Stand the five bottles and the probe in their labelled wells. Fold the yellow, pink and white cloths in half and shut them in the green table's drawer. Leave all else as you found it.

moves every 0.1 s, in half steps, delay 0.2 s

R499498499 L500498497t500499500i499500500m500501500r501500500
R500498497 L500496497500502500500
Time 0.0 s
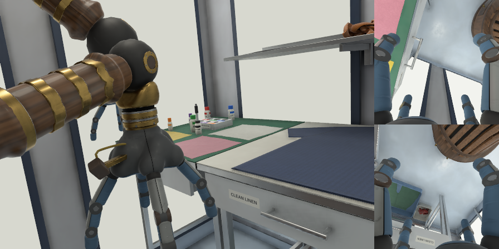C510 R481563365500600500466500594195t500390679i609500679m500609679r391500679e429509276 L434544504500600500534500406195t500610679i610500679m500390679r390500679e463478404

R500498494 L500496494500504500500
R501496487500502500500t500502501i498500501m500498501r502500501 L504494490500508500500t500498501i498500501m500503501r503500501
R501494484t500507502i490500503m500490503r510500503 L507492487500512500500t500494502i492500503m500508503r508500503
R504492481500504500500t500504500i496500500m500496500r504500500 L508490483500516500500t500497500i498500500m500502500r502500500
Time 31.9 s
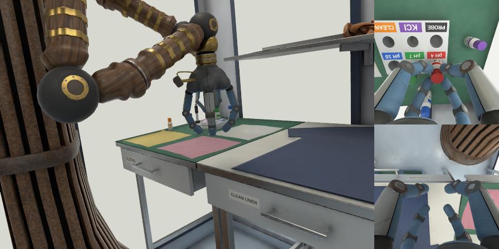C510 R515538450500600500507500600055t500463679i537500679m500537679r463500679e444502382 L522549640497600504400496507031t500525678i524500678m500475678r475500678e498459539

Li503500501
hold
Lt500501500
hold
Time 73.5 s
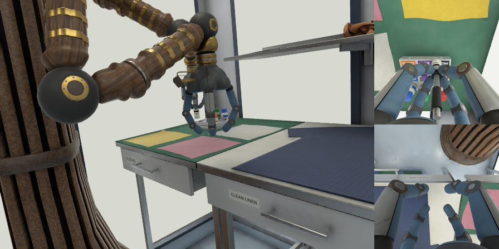C510 R515538450500600500507500600055t500463679i537500679m500537679r463500679e444503382 L504539622500600499400500507018t500518679i518500679m500481679r480500679e496460520

L517508529t500492496i491500495m499511494r512500494
L511510518t500491496i489500495m499512494r513500494
L505512510t500492496i491500495m499510494r511500494
L500510503t500493497i493500497m500508496r509500496
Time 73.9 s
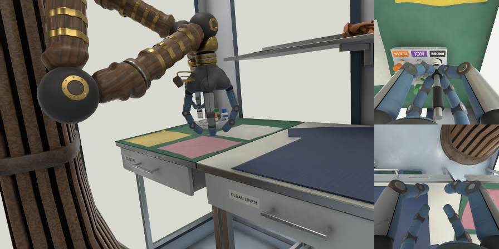C510 R515538450500600500507500600055t500463679i537500679m500537679r463500679e444502382 L508541629500600499400500507018t500519679i518500678m500481679r481500679e497460527

L497506500
L499502499
Li492500496m499509495r509501495
hold
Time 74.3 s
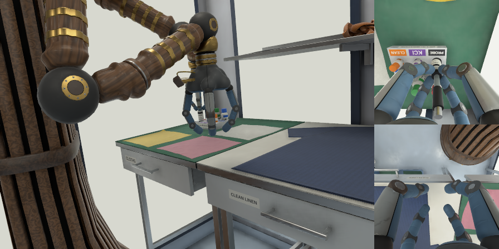C510 R514538450500600500507500600055t500463679i537500679m500537679r463500679e444502382 L508543630500600500400500507019t500519679i519500679m500480679r480500679e497461527

hold
hold
L497498500
L496500502
L496504502
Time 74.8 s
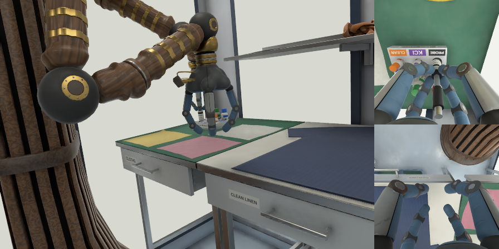C510 R515538450500600500507500600055t500463679i537500679m500537679r463500679e444502382 L509543630500600500400500507019t500519679i519500679m500480679r480500679e497461527

L496508502
L497512500
L499516501
L499518501e499500504
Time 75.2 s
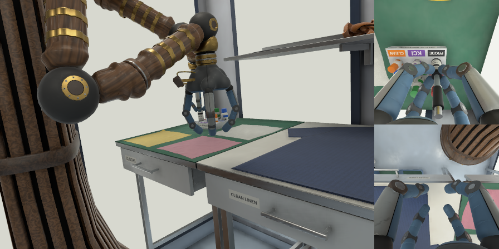C510 R515538450500600500507500600055t500463679i537500679m500537679r463500679e444502382 L508545630500600500400500507019t500519679i519500679m500480679r480500679e496462528

L497518500
L499518499
L497516500
L497514500
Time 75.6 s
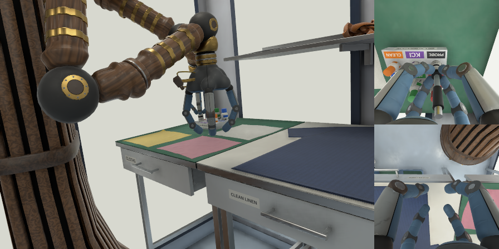C510 R515538450500600500507500600055t500463679i537500679m500537679r463500679e444502382 L508550630500600500400500507019t500519679i519500679m500480679r480500679e495463528

L497510500
L497504500
L497502500
Lt499492495i491501495m500510495r511500495
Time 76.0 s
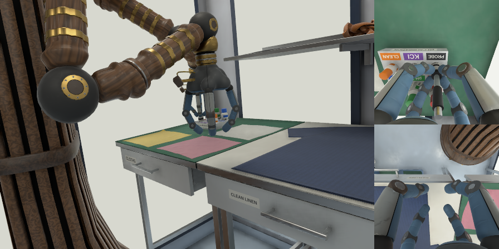C510 R514538450500600500507500600055t500463679i537500679m500537679r463500679e444502382 L508552630500600500400500507018t500518679i519500679m500480679r480500679e495464529

Lt499491495i490501494m500512494r512500494
Li489501494r513500494
Lt500493497i492501496m500509496r510500496
Lt500498499i497500499m500503499r503500499
Lt500501500i501500500m500499500r499500500
Lt500501500i501500500m500499500r498500500
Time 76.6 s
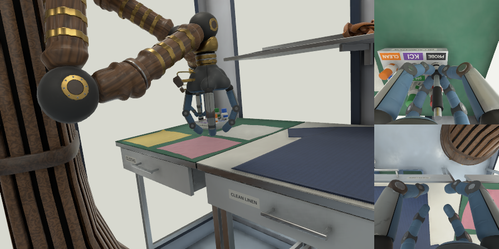C510 R515538450500600500507500600055t500463679i537500679m500537679r463500679e444502382 L508552630500600500400500507019t500519679i519500679m500480679r480499679e495464529

Lt500502500i502500500m500498500
Lt500503500i502500500m500498500r498500500
Lt500506500i506500500m500494500r495500500
Lt500507500i506500500m500493500r494500500
L499498499m500495500
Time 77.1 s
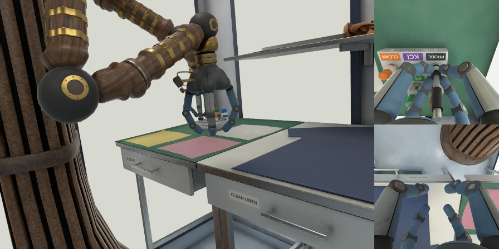C510 R515538450500600500507500600055t500463679i537500679m500537679r463500679e444502382 L508552630500600500400500507025t500522679i522500679m500477679r478500679e494464529

Li503500500m500499500
hold
hold
L497492500
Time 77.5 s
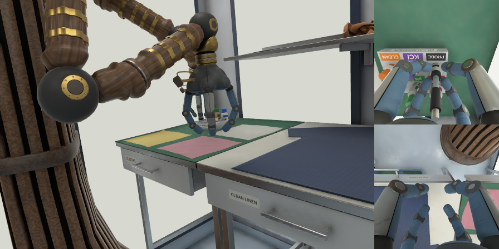C510 R515538450500600500507500600055t500463679i537500679m500537679r463500679e444502382 L508552630500600500400500507036t500528679i527500679m500472679r472500679e494464529

L497484500
L499474499
L499464499e511484497
L499454499e515480498
L499446501e515480498
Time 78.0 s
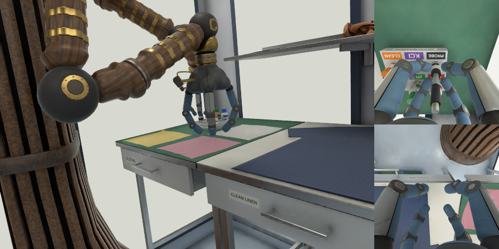C510 R515538450500600500507500600055t500463679i537500679m500537679r463500679e444502382 L508548630500600500400500507036t500528679i528500679m500472679r472500679e496462528

L499444501e514480499
L497446500e513480498
L499446499e513480498
L498448496e511480497
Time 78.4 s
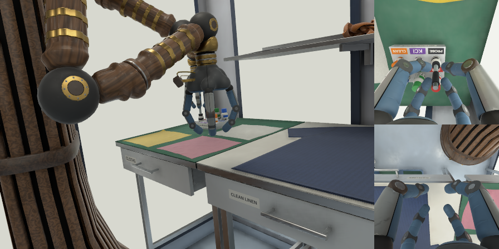C510 R515538450500600500507500600055t500463679i537500679m500537679r463500679e444502382 L508537630500600500400500507036t500528679i528500679m500472679r472500679e499458527

L495454487e510484490
L491464478e505488480
L487474464e500496467
L485484451e495500455
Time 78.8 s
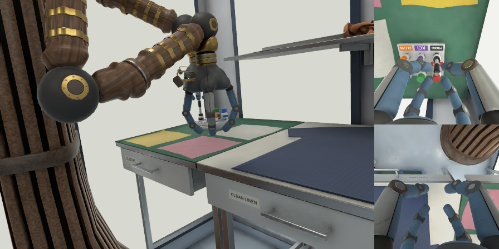C510 R515538450500600500507500600055t500463679i537500679m500537679r463500679e444502382 L508526628500600500400500508036t500528679i528500679m500472679r472500679e501455524

L485494443501502499500e489504444
L488498440503502497500
L495506438504504493500
L505514436507508487500t500501500i501500500m500499500r499500499
